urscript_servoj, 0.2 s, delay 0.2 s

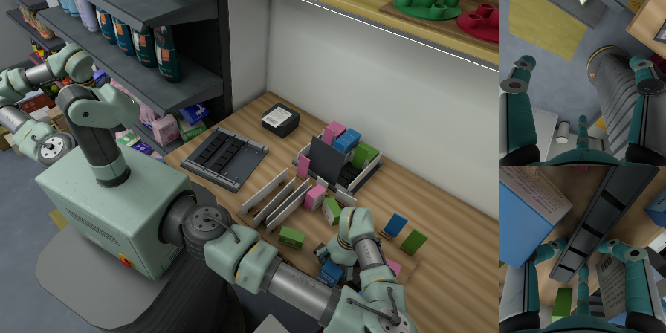R joints 88 97 -105 123 -126 90 17, 278 -484 25, 0 0 -100, -97 26 0, 49, tips 0 -35 146, 26 17 146, -26 17 145. L joints 110 89 -88 136 -122 133 -48, 272 399 205, 0 0 -100, 68 -74 0, 142, tips 0 82 147, 71 -41 147, -71 -41 147. Torso joints 382. Base. Camera -200 -450 929, 57 32 -75, 50 -87 1
servoj([1.5301, 1.6852, -1.8411, 2.1546, -2.2039, 1.5635, 0.2915]) # right
rq_move(167) # right
set_thumb([0.000, -0.035, 0.146]) # right
set_index([0.026, 0.017, 0.146]) # right
set_middle([-0.026, 0.017, 0.145]) # right
servoj([1.9267, 1.5541, -1.5292, 2.3683, -2.1358, 2.3259, -0.8313]) # left
rq_move(0) # left
set_thumb([0.000, 0.082, 0.147]) # left
set_index([0.071, -0.041, 0.147]) # left
set_middle([-0.071, -0.041, 0.147]) # left
set_torso([0.382])
set_base([0.000, 0.000, 0.0000])

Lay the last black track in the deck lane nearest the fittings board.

servoj([1.5750, 1.7121, -1.6914, 2.1858, -2.1891, 1.7785, 0.1896]) # right
rq_move(196) # right
set_thumb([0.000, -0.023, 0.143]) # right
set_index([0.018, 0.009, 0.143]) # right
set_middle([-0.019, 0.010, 0.143]) # right
set_base([0.000, 0.000, 0.0001])
